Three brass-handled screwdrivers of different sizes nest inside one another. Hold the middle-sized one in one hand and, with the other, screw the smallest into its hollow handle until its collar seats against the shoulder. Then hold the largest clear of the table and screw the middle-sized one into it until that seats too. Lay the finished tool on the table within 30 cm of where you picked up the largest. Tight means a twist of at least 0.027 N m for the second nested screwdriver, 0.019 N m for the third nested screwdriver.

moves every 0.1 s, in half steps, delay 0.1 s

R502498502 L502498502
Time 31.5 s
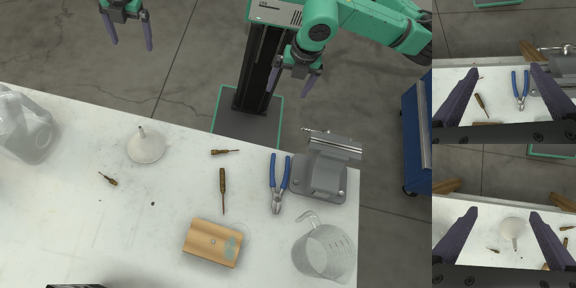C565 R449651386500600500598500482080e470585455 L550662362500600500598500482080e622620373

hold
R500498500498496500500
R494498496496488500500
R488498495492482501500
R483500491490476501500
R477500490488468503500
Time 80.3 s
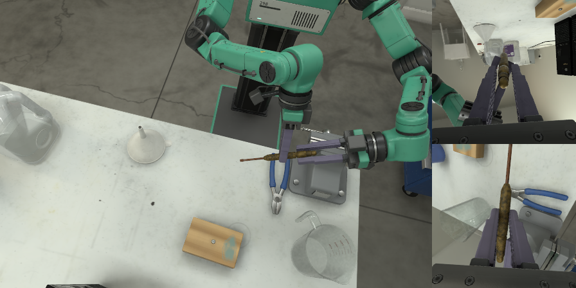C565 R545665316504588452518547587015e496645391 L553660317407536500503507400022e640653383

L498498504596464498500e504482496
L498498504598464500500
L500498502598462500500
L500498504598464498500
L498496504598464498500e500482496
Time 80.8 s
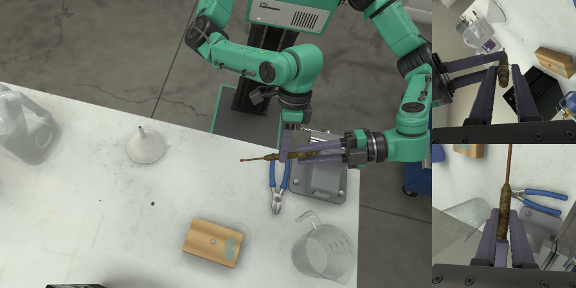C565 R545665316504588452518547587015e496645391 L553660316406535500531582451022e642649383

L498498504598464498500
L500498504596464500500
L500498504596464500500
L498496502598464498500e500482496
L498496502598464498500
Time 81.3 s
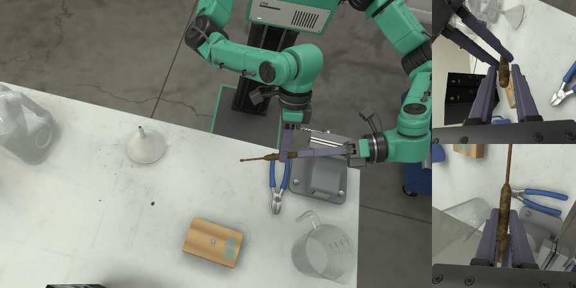C565 R545665316504588452518547587015e496644391 L553660317406535501532583545022e643645383

L500498504598462498500
L500498504598462498500
L498496504598464498500
L498498504598464498500e498482496
L498498502596464498500
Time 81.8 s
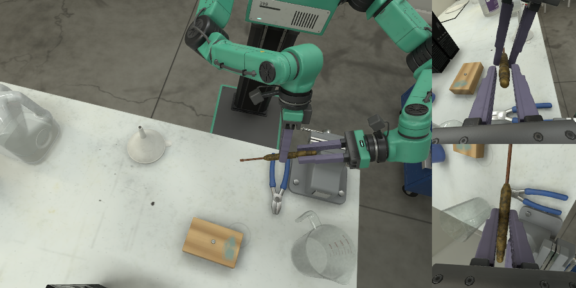C565 R545665316504588452518547587015e496645391 L553660317406535502505510599022e644641382

L500498502596462498500
L500498502598462498500
L500498504598464498500e496484496
L498498504592466499500e496472494
L498498504562476499500e496468494
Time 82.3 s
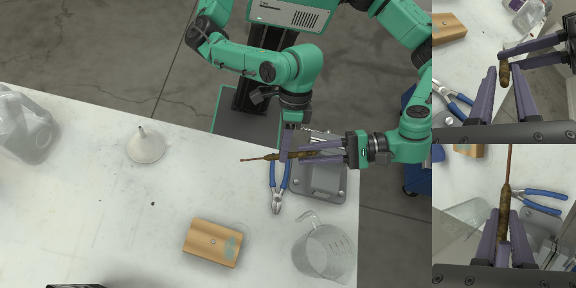C565 R545664316504588452518547587015e496644391 L553660317406535502474428565022e644637382

L500498502528488500500e494472496
L500496502508496499500
hold
L498498504
L498498504500500500478
hold
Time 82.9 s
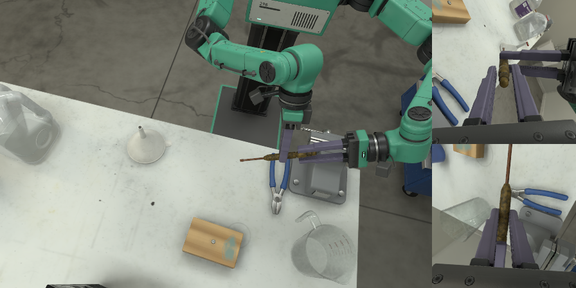C565 R545665316504588452518547587015e496645391 L553660316406535501469416546022e644631382

hold
hold
L498498504
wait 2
R498498502498500498500 L498498504456518499500
L498498504414534501500
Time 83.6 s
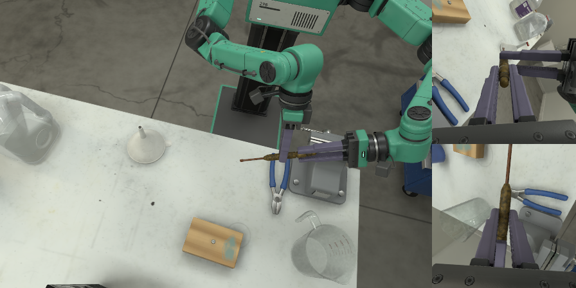C565 R545665316504588452518547587015e497645391 L553660316406535501470418549015e644631382

L498498504400538502500
L498498504398540502500
R500496504 L498498504396540502500
L498498504398540502500
L498498502398538502500
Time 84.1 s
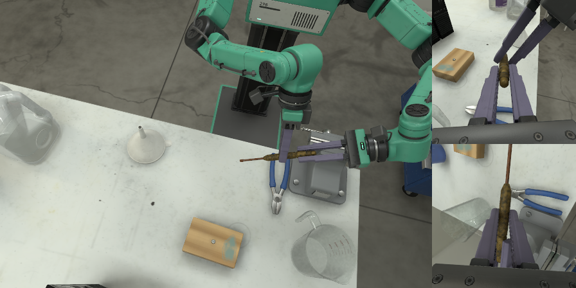C565 R545665316504587452518547586015e496645391 L553660317407536501499496600015e644636382

L498500502398538502500
L498500502398538500500
L498498502396538500500
L498498502396540500500e494514500
L498498502398540500500
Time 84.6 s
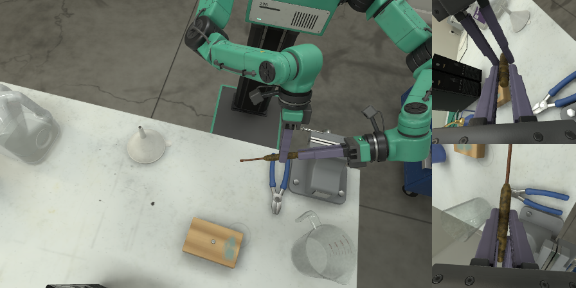C565 R545665316504587451518547586015e496645391 L553660317407536500530578554015e644642383

L498498502398538500500
L498500502396538502500e494514498
R498498504 L498498502396538502500
L498498502398538500500
L496498502398538500500
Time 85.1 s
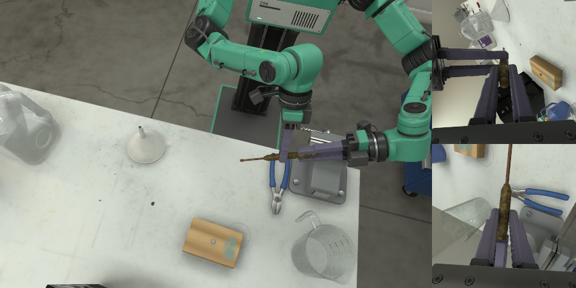C565 R545665316504587451518547586015e496645391 L553660317406535500531584456015e643646383

L496496502396538500500e492512497
L498496502396538500500
L498496502396538502500
L498498502398538502500
L496498502398538500500e490510497
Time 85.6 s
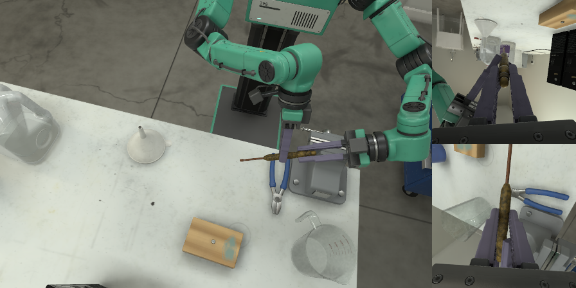C565 R545664316505587451518547586015e496645391 L553660317406535500499498400015e641651383

L496496502396538500500
L498496504396540502500
L498496504398540502500
L498498504398538502500
L498498504396538502500e490510497
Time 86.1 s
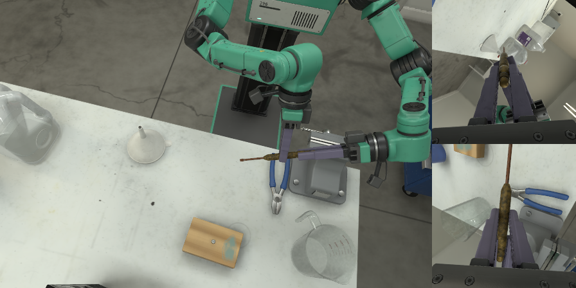C565 R545664316505587451518547586015e496645391 L553660316406535501471424442015e640654383

L496498504402536502500
L496498504430526502500
L498498504460516501510
L498498504482508499507
hold
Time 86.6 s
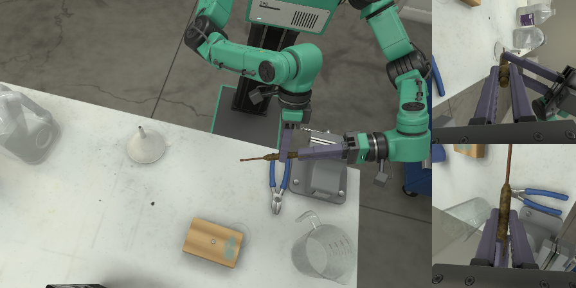C565 R545665316505587452518547586015e496645391 L553660316406535501465407508015e638657383

hold
L498496502508496501500
L498498502544484501500
R498498504500500500500 L500498504580470500500e506486498
L500498502598462498500
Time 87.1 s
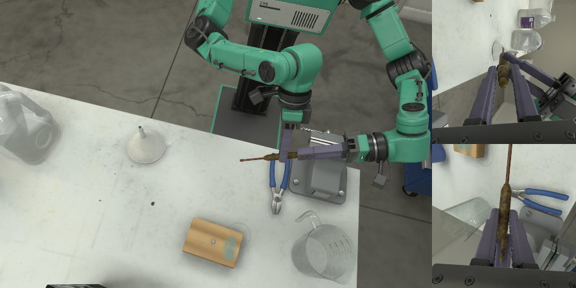C565 R545665316505587451518547586015e496645391 L553660317406535501466407484022e638656383

L500498502596464498500
L498498504564476499500
L498498504530488500500
L498498504510496499500
hold
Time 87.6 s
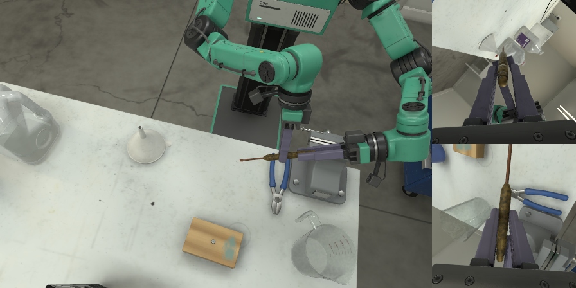C565 R545665316505587452518547587015e496645391 L553660317406535500475434429022e640654383

R500496502
L498498502500500500478
hold
hold
hold
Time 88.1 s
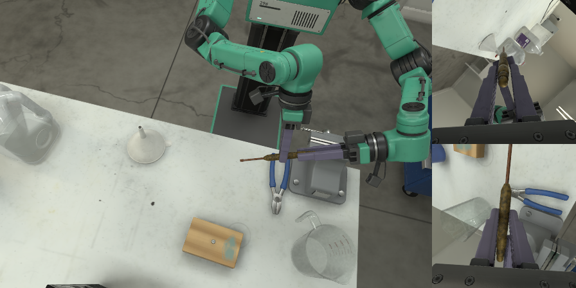C565 R545665316504587452518547586015e496645391 L553660317406535501475435428014e640654383

hold
hold
L500498502460514501497
R498498504 L500498502420530500500e492508499
L498498502406536501500
L498496502406536501500
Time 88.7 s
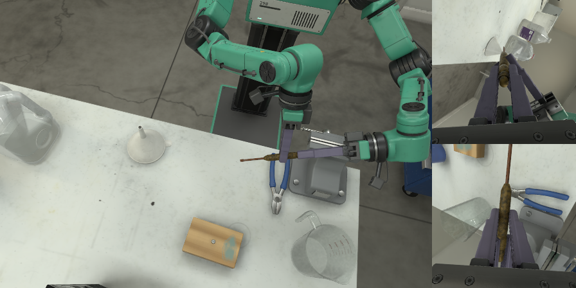C565 R545665316505587451518547586015e496645391 L553660317406535501467414462014e639655383

L498496502406534501500
L498498504408534501500e492508499
L498498504428526502500
L500496502452518502500
L498496504476510500507
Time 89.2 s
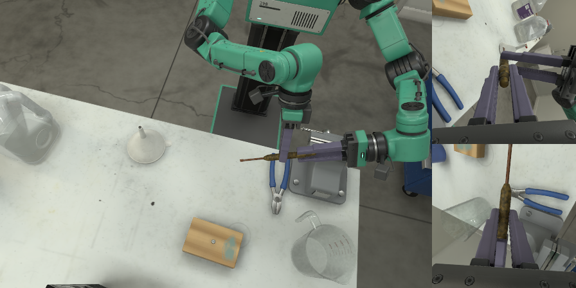C565 R545664316505587451518547586015e496645391 L553660316406535501468414541015e637657383

L498498504
hold
hold
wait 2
L498496504498500500515
hold
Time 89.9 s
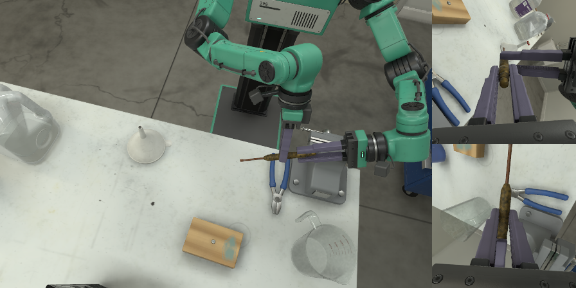C565 R545665316505587452518547586015e496645391 L553660316406535501469417547015e637658383

L500498502500500500500
hold
R494498504 L502496504504500500500
R486502503 L510494505510496501500
R472510504500500502500 L524490504520492500500
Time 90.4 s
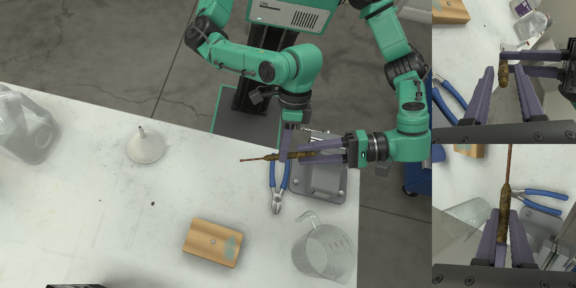C565 R545665316505587452518547586015e496645391 L553660316406535501469417547030e637658383

R456518505502498504500 L536486503530488500500
R436530507507494508500 L536482501530488500500
R418544508513488515500 L528486502524492498500
R408556509518484521500 L514492503514496499500
R403564512522480526500 L504496504506498500500
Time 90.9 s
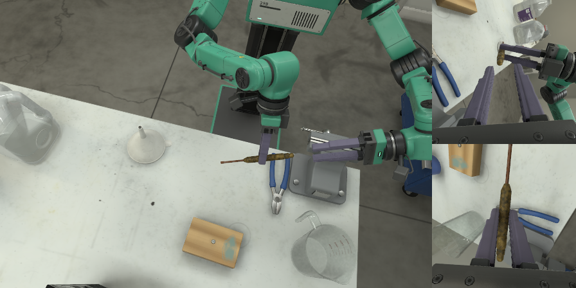C565 R531672317501590456510543590015e488648394 L562657316406535501466409523030e641656384

R401568514526476530500
R399570516528472530500
R405570516530474526500
R411568513530476524500
R427564512524478520500
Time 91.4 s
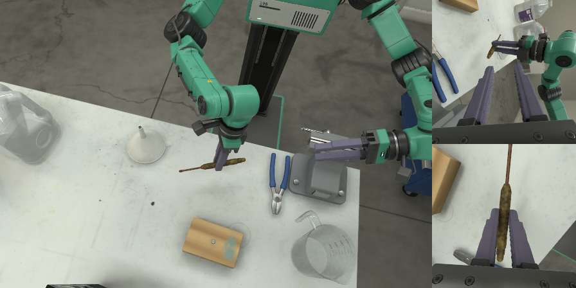C565 R504691320485596479481518596015e482648397 L562656317406535501466408521030e641655385

R445558510517484513500
R465548509513490507500
R482534505506494506500
R492520505
R498510502
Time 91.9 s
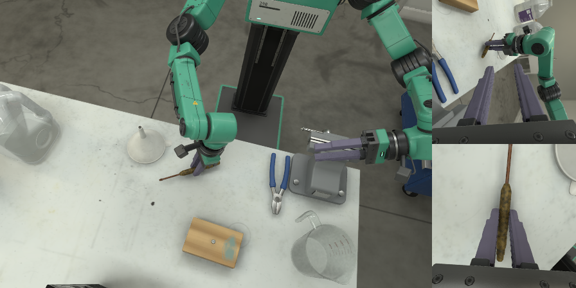C565 R491706321475597492467500594015e484649396 L562657317406535501466408521030e641655385

R500504502
hold
hold
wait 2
R502500504500500500518
hold
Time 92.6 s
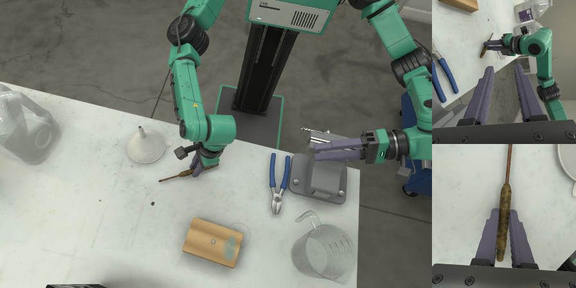C565 R490708321475596491467500594015e484650396 L562657317406535501466408521030e641655385

hold
hold
hold
R500486502
R500470504
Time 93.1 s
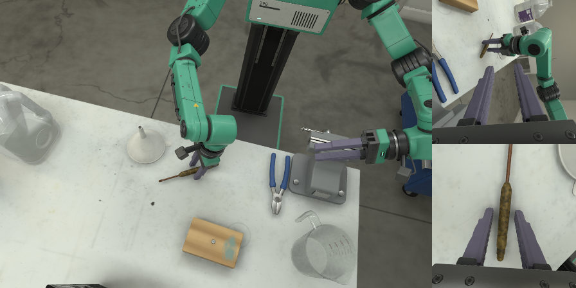C565 R491708321475596491467500594033e484650396 L562657317406535501466408521030e641655385

R502446504
R504426506
R506418506
R506420506
R504440504
